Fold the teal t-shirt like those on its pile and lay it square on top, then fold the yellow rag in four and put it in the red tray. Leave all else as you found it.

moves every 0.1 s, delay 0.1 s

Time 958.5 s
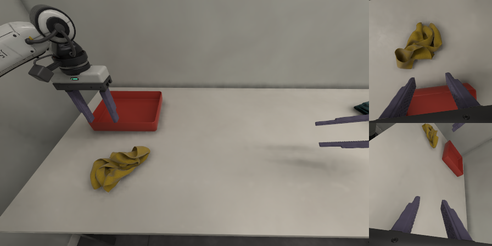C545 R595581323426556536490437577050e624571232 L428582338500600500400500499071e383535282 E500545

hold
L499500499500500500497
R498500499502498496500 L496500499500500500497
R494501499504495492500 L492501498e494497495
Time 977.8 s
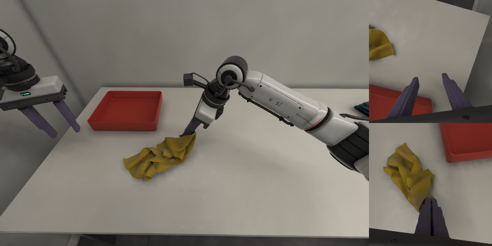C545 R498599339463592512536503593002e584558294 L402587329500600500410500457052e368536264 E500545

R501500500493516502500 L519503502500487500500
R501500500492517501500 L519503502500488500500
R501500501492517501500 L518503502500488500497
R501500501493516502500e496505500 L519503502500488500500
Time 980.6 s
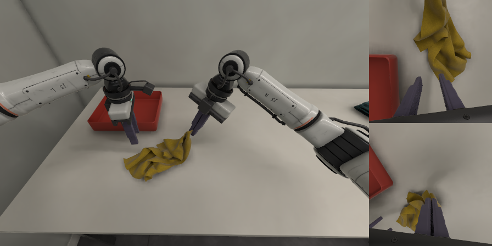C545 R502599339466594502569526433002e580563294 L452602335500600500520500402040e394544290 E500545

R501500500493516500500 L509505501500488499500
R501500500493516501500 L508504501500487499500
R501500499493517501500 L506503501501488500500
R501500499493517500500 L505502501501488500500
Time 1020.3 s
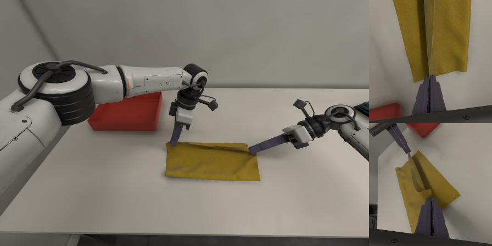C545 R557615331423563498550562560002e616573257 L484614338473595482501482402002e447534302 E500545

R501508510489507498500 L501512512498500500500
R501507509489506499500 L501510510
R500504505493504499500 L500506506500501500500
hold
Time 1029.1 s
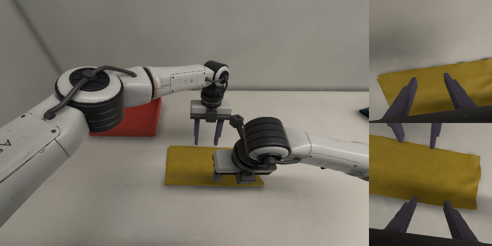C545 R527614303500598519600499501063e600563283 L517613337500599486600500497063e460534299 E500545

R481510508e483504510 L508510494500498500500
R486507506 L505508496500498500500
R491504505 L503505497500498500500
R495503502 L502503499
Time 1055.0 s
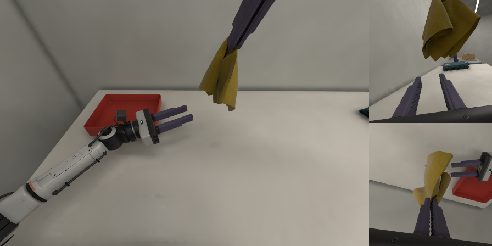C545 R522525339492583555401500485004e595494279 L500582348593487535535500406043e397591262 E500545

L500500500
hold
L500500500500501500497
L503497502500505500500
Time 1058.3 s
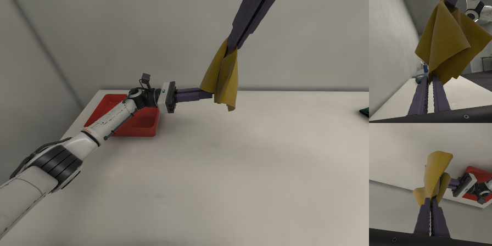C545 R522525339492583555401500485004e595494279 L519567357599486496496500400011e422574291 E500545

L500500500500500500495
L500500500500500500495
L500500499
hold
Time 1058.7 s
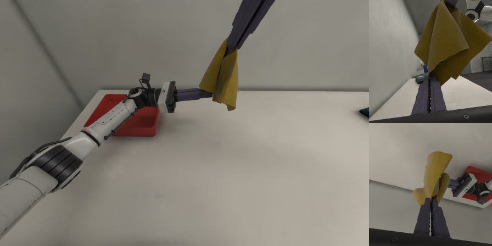C545 R522525339492583555401500485004e595494279 L519567357599486496496500400003e422575291 E500545

hold
hold
hold
hold
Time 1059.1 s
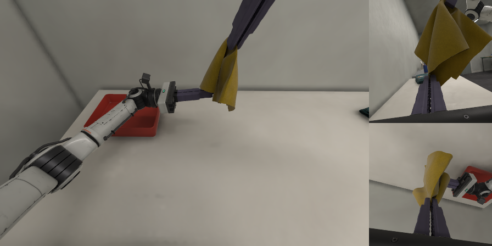C545 R522525339492583555401500485004e595494279 L519567357599486496496500400003e422575291 E500545

hold
hold
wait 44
R500501500 L497499501502499507500
R500502499 L493498503503497514500
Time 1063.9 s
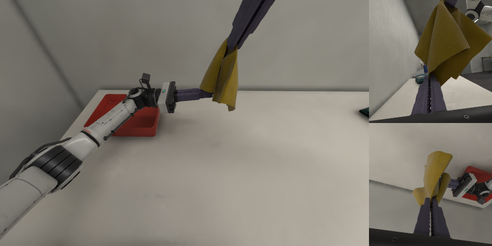C545 R522525339492583555401500485004e595494279 L518567357599490496496501400003e420574291 E500545

R500504498 L488494504504497517500
R500506498 L485492505504497517500
R500508498 L482488506503497516500
R500508498 L481487505503498516500
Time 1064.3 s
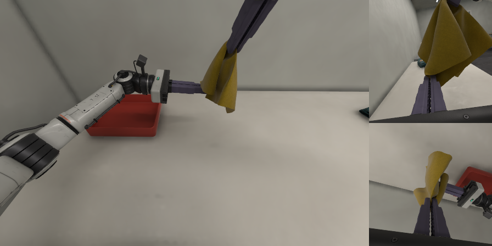C545 R522527338492583555401500485004e596495279 L512563359599515501501505400003e409563293 E500545

R500508498 L481486504504498516500
R500509499 L482486503504498516500
R500510499 L482486502503498516500
R499511499 L483486502503497516500
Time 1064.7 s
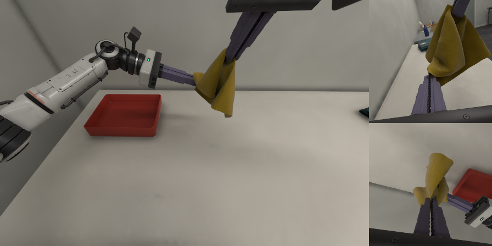C545 R522532338492583555401500485004e597497280 L504557360592538506502511401003e403549294 E500545

R499513499 L484486501503497515500
R499515499e503503500 L483485501503498515500
R498516500 L482484501503498515500
R498516500 L483483502503497515500
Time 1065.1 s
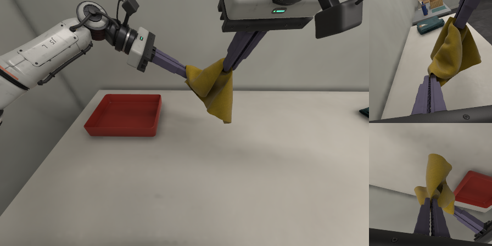C545 R522538337492583555401500485004e598498280 L496550361581557512503516401003e400535294 E500545

R498517499 L484483501503498515500
R498516499 L485483501503498515500
R498514499 L486484501503497515500
R498511499 L487484502504497515500e509467498
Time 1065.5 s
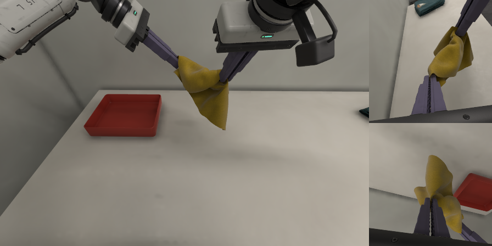C545 R521545337492583555401500485004e598501281 L490543361566573518503521402003e403522294 E500545

R499508500 L490484502504498515500e514469499
R499505499500500500516 L493484501503498515500
R500501498499502500500 L496485501505496512500
R502498496498504500536 L498484502507495510500
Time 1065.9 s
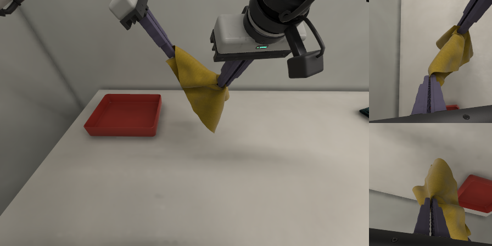C545 R520547337493583555401500486004e597501282 L486536362548584525502528404003e408510294 E500545

R502496495498504500500 L498484502507495509500
R504496496497505501500 L500483501507495508500
R506498497496507505500 L501483500507495508500
R508500497495509509500 L502483500507495508500
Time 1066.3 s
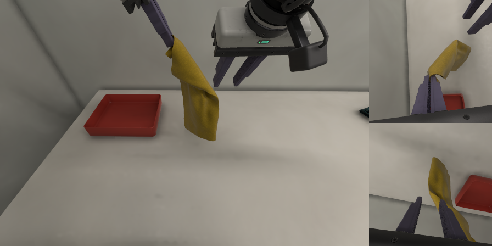C545 R522546335495585552400497495040e598501281 L486529362534586537505538408003e412503292 E500545

R513501497494510511500 L503482500508495508500
R517502497494510511500 L503482499508495509500
R521503497494510511500 L503483498507495509500
R524503498494510511503e524511483 L503483499507495508500
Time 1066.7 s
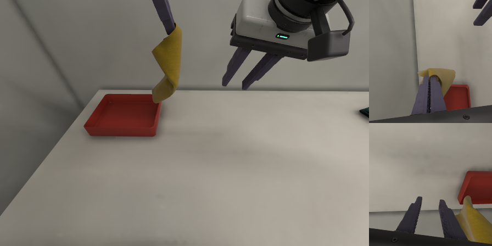C545 R529546334487588545403480511040e606505277 L487521362520585549506549413003e418495289 E500545

R525503498494509511500 L502484499507495508500
R525502498494510511500 L503484499507495508500
R525503498494510511500 L503485499507495508500
R524504498495510511500 L503487499507495508500
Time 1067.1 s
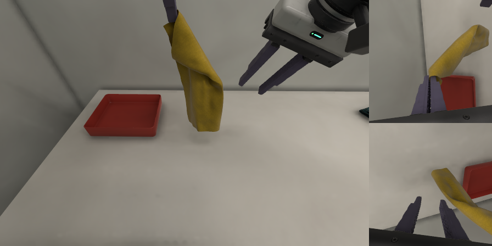C545 R540548333478589540410466528043e616511269 L488514362506581559506559419003e425489287 E500545

R521504498495510511500 L502488499507495509500
R518503499494510511500 L501488499508494509500
R513503500494510511500 L501490500508494508500
R508504499494509511500 L500492500507495508500
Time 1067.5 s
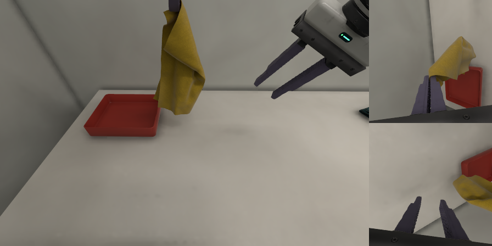C545 R548549332469588536423454544043e622517262 L489509361490573567504568427003e432484284 E500545

R504505500492508512500 L499494500507495508500
R500506501490508513500 L499495500507496508500
R499509502489507513500 L499498500504497505500
R499510504489507513500 L500499500
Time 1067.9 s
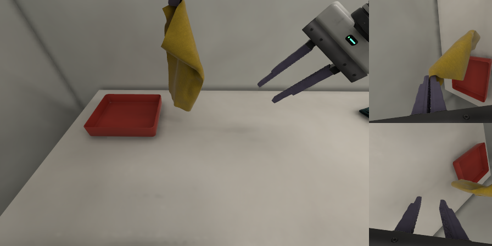C545 R549552333456585528438449559043e624521260 L489507361479565573501574433003e437482282 E500545

R499512506489507513500
R499514508489507513500
R499515510489507513500 L500500500
R499515511489507514500
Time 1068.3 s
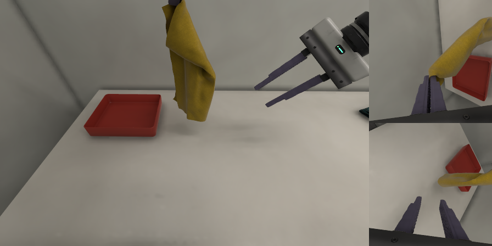C545 R548558336442579519456450574043e625525261 L489507361478565572501574433003e437482282 E500545

R499516511489507514500e499508504
R499517512489507513500e499506503
R498517513490507513500e498508505
R498517513490507513500e497513508
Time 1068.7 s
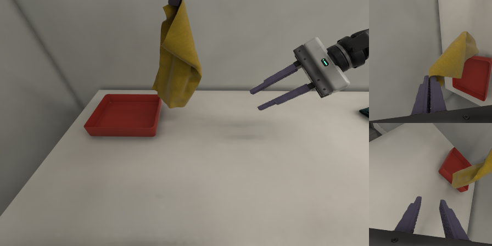C545 R548565341429569514474456586043e624529263 L489507361478565572501574433003e437482282 E500545

R499516513489507513500e496515509
R499515513489507513500e496514508
R499515513489507513500e496511508
R499514512490507513500e495511509
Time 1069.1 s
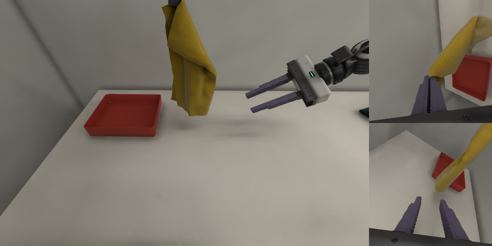C545 R547572347417555511491468594043e622535267 L489507361478565572501574433003e437482282 E500545

R499512512490507513500e495514507
R499510510489507513500
R499508509489507513500
R499506508489507513500
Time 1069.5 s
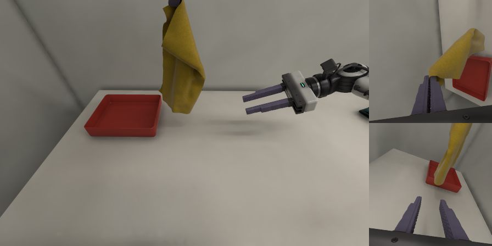C545 R547577351409540512506484599043e620542270 L489508361478565572501574433003e437483283 E500545

R499503506489508513500
R499500503490507512500
R500500501494504508500
R500500501
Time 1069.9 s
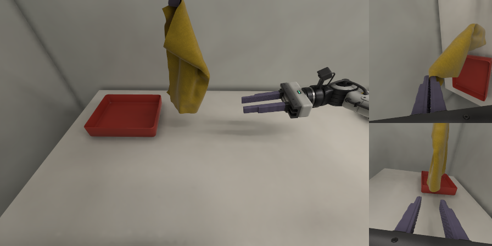C545 R546578353405526516516500599043e619546269 L489508361478565572501574433003e437483283 E500545

hold
hold
hold
hold
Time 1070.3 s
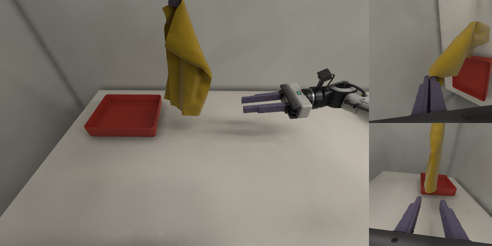C545 R546578353405526516516500599043e619546270 L489508361478565572501574433003e437483283 E500545

hold
hold
hold
hold
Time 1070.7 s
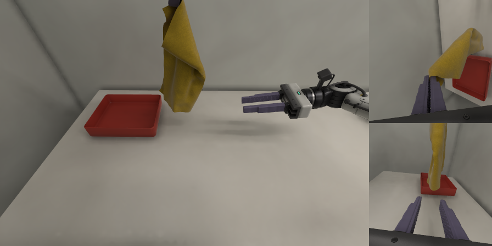C545 R546578353405526516516500599043e619546269 L489508361478565572501574433003e437483283 E500545

hold
hold
hold
hold
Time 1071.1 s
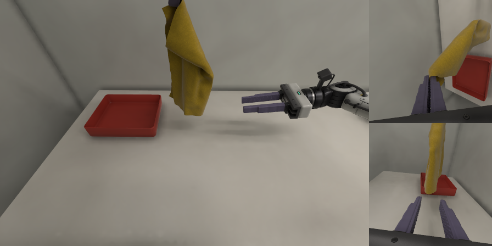C545 R546578353405526516516500599043e619546269 L489508361478565572501574433003e437483283 E500545

hold
hold
hold
hold
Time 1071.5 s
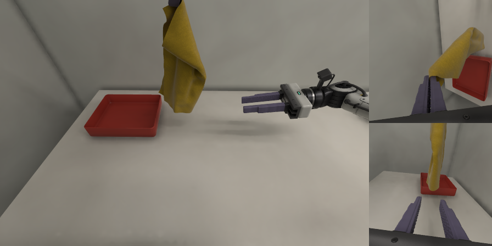C545 R546578353405526516516500599043e619546269 L489508361478565572501574433003e437483283 E500545

hold
hold
hold
hold
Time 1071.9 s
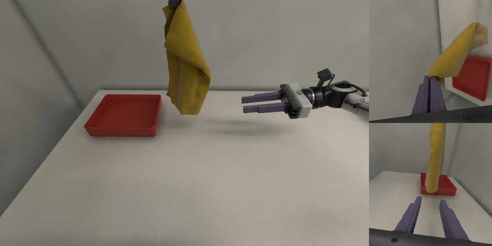C545 R546578353405526516516500599043e619546269 L489508361478565572501574433003e437483283 E500545

hold
hold
hold
hold
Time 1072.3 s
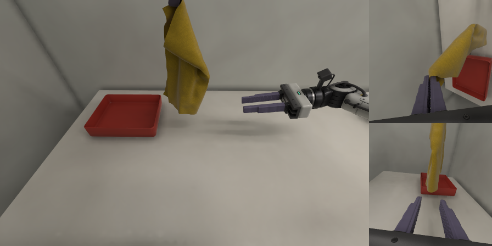C545 R546578353405526516516500599043e619546269 L489508361478565572501574433003e437483283 E500545

hold
hold
hold
hold
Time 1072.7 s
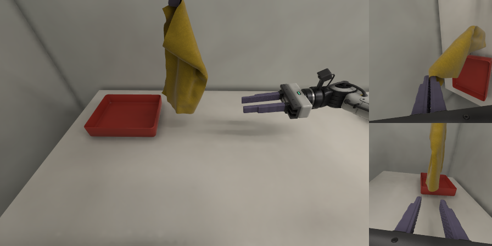C545 R546578353405526516516500599043e619546269 L489508361478565572501574433003e437483283 E500545

hold
hold
hold
hold
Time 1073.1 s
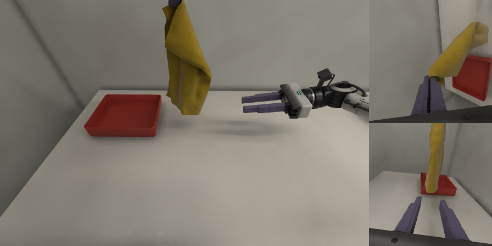C545 R546578353405526516516500599043e619546269 L489508361478565572501574433003e437483283 E500545

hold
hold
hold
hold
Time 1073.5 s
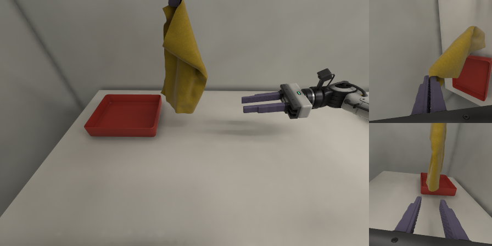C545 R546578353405526516516500599043e619546269 L489508361478565572501574433003e437483283 E500545

hold
hold
hold
hold
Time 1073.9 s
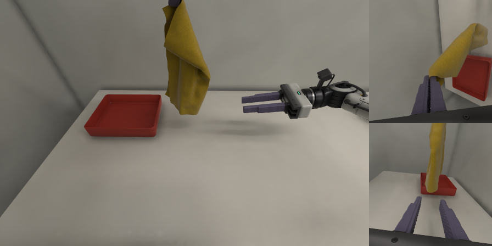C545 R546578353405526516516500599043e619546269 L489508361478565572501574433003e437483283 E500545

hold
hold
hold
hold
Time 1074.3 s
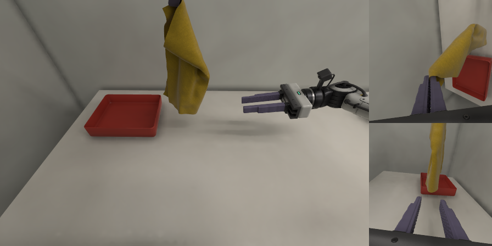C545 R546578353405526516516500599043e619546269 L489508361478565572501574433003e437483283 E500545

hold
hold
hold
hold
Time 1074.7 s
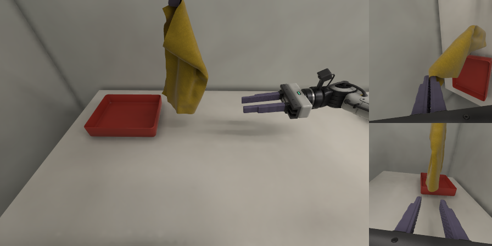C545 R546578353405526516516500599043e619546269 L489508361478565572501574433003e437483283 E500545

hold
hold
hold
hold
